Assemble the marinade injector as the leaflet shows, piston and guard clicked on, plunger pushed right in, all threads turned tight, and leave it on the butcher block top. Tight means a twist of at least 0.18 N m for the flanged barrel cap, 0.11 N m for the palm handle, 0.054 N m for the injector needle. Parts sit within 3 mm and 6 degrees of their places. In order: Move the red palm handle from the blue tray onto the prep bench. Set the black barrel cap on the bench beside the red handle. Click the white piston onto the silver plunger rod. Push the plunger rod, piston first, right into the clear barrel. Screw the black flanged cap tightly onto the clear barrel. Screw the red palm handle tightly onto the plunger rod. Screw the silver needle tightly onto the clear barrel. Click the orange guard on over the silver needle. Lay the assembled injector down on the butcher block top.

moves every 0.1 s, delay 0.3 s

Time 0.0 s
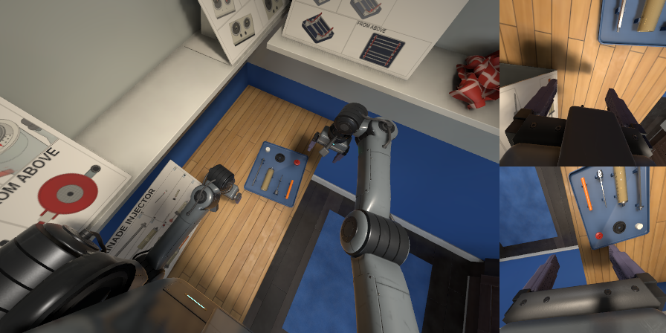C567 R575658332500600500414500551094e565599253 L479691299500600500586500449094e424650228 E530567

hold
E490501
E465502
E431504
E402505
E387506
E390506
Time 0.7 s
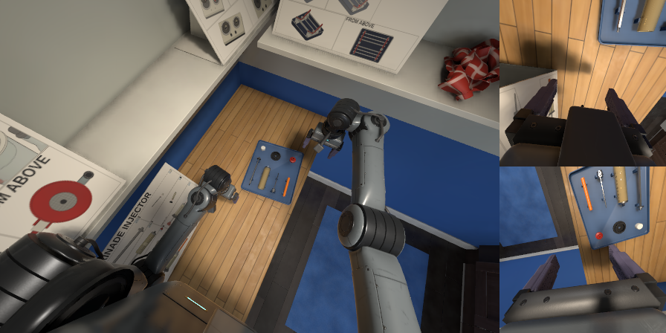C567 R566658337500600500410500544094e564599258 L474691297500600500590500456094e425650222 E526567

E412504
E447503
hold
hold
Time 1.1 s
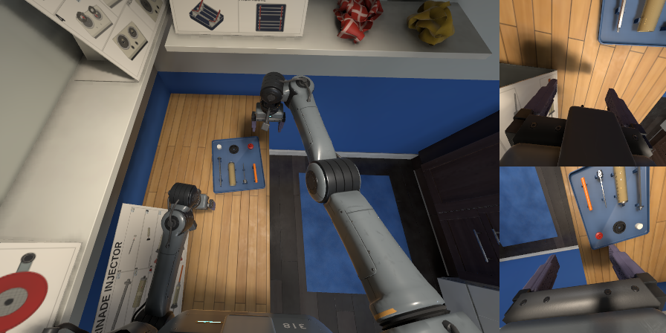C568 R514658356500600500400500499094e547599284 L449690278500600500600500502094e440649189 E499568

hold
hold
hold
hold
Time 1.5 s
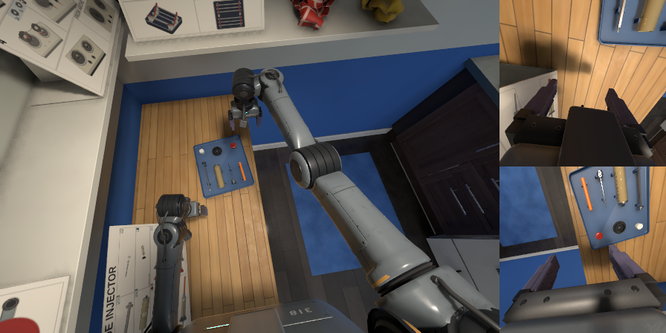C569 R498658357500600500401500486094e540598289 L444690271500600500599500515094e446649182 E491569

hold
R502501502
R507502505502499501500
R513504510504497502500
R518506514505495502500
R524507518506494502500
R529509519508491502500
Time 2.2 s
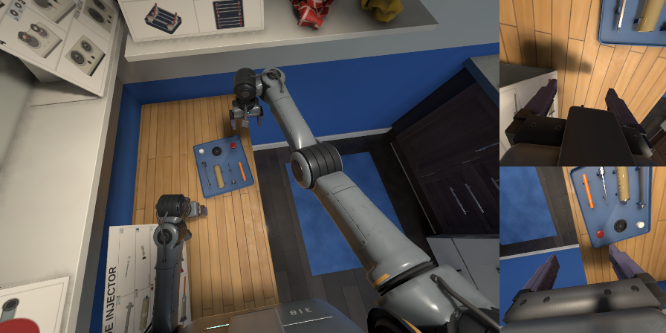C569 R501659359498600503401499483094e543600289 L444690271500600500599500515094e446649182 E491569

R533511518510488502500
R536511516511485501500
R538512512511482500500
R539514507510478498500e544517492
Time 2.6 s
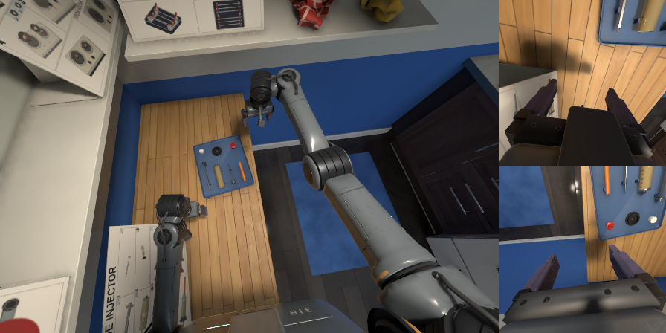C569 R513663367494599514405499470094e554607289 L444690271500600500599500515094e446649182 E491569

R540515500509475497500e547514491
R540516493508473496500e549513487
R540519484506472494500e551510484
R542520478504471493500e551505483
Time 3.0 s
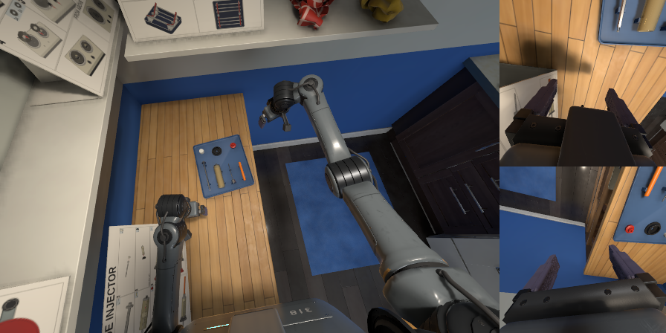C569 R528668370491596526417507445094e567613286 L444690271500600500599500515094e446649182 E491569

R547519475502471492500e551499482
R552516473500472491500e550493483
R556513472499474490500e548489483
R557511471498476490500e545486482
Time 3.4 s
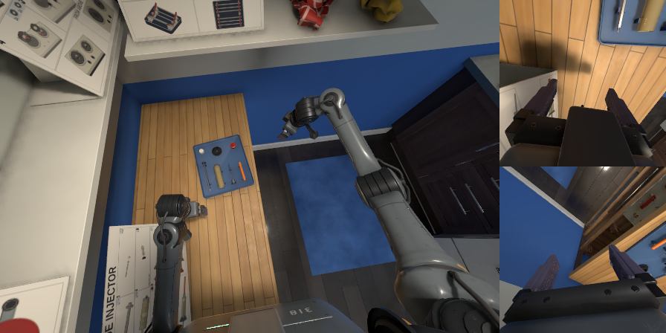C569 R547676362488595529449519416094e590617279 L444690271500600500599500515094e446649182 E491569

R555510468496477491500e542483481
R552508465495478492500e538482481
R548507463494479493500e534481481
R544506462493481494500e530481481
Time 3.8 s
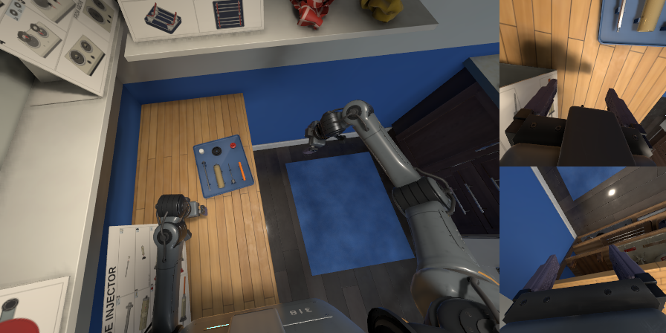C569 R571682349492597523489522403094e611613271 L444690271500600500599500515094e446649182 E491569

R539504463493483495500e526481483
R534503465493485496500e522482484
R529502468494488497500e518484486
R524501473494490498500e514487488
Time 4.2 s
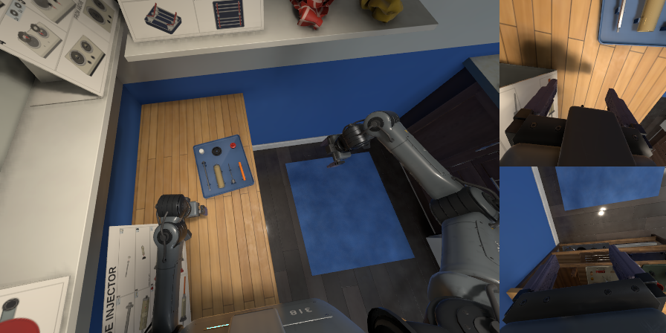C569 R592685333497599512522513403094e627605262 L444690271500600500599500515094e446649182 E491569

R518500479495492499500e510490492
R512500485497495499500e507493494
R507500491498497499500e504495497
R503500496
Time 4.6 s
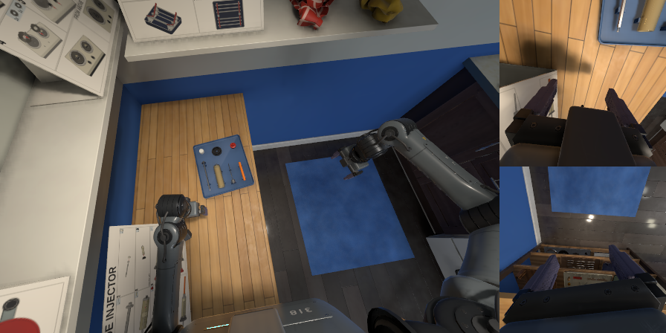C569 R604685319499600503539503408094e635598256 L444690271500600500599500515094e446649182 E491569

hold
hold
hold
B500499501
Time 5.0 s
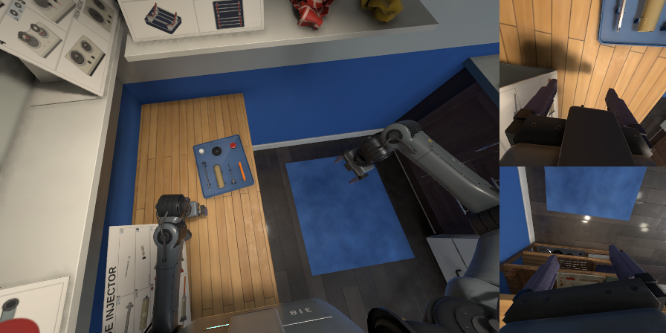C569 R607685316500600500543500410094e638595254 L444690271500600500599500515094e446649182 E491569

B500497507
B499495515
B498491523
B498488530
B498485537
